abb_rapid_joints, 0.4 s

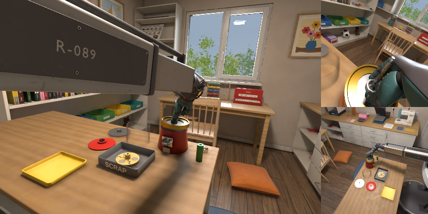R joints 14 82 207 32 -55 -29, 812 -84 142, -3 28 -96, 99 13 1, 25, tips 15 26 122, 24 65 123, 6 67 123, -8 29 64, -17 31 57. Torso joints 701. Base. Camera 82 -237 380, 93 28 -24, 30 -95 4
MoveAbsJ [14.4,82.3,207.2,32.3,-54.9,-28.7], vmax, fine, tool0;
g_MoveTo 24.7;
Set_thumb [15.3,26.5,122.1];
Set_index [24.1,65.0,123.2];
Set_middle [5.9,67.3,122.7];
Set_ring [-7.7,28.9,64.2];
Set_little [-17.0,31.1,56.6];
Set_torso [700.6];
Set_base [0.0,0.0,0.0];

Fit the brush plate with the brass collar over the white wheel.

MoveAbsJ [14.4,81.7,208.7,32.5,-54.2,-29.2], vmax, fine, tool0;
g_MoveTo 10.1;
Set_thumb [17.6,45.3,116.2];
Set_index [22.6,55.2,121.1];
Set_middle [6.0,58.5,119.3];
Set_ring [-7.9,29.1,62.8];
Set_little [-16.6,31.2,57.3];
Set_base [0.1,-0.1,0.0];
